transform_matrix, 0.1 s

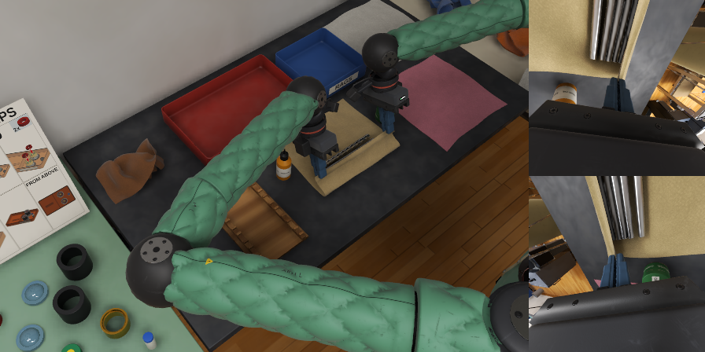R 622 -125 55, -34 0 -94, 94 0 -34, 2. L 625 102 56, -34 0 -94, -94 0 34, 2. Base. Camera 106 683 1091, 46 -37 -81, -62 -78 0
right matrix: 0.004 0.941 -0.338 0.622 1.000 -0.004 0.001 -0.125 0.000 -0.338 -0.941 0.055; gripper: 0.002
left matrix: 0.004 -0.941 -0.338 0.625 -1.000 -0.004 -0.002 0.102 0.001 0.338 -0.941 0.056; gripper: 0.002
base: 0.000 0.000 0.000

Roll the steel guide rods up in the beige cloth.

right matrix: 0.004 0.949 -0.315 0.628 1.000 -0.003 0.004 -0.125 0.003 -0.315 -0.949 0.054; gripper: 0.003
left matrix: 0.004 -0.949 -0.316 0.631 -1.000 -0.004 0.000 0.103 -0.002 0.316 -0.949 0.053; gripper: 0.000
